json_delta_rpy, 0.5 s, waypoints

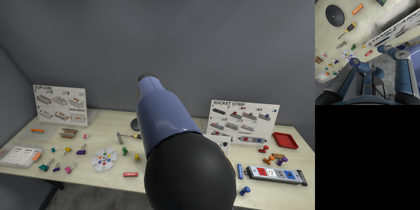R 402 238 331, 10 2 -99, -90 -43 -10, 50, tips 0 28 102, 31 18 146, -31 18 146. Base. Camera 22 161 821, 72 8 -68, 12 -99 0

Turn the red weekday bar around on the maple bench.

{"arm": {"position": {"x": -70.0, "y": 73.0, "z": -13.7}, "rotation": {"roll": -2.0, "pitch": 3.5, "yaw": 35.3}, "thumb": {"thumb_x": 0.0, "thumb_y": -0.2, "thumb_z": -0.7}, "index": {"index_x": -0.4, "index_y": -0.2, "index_z": 0.8}, "middle": {"middle_x": 0.0, "middle_y": 0.1, "middle_z": -0.1}}, "base": {"forward": 0.0, "left": 0.2, "turn_left": 0.0}}
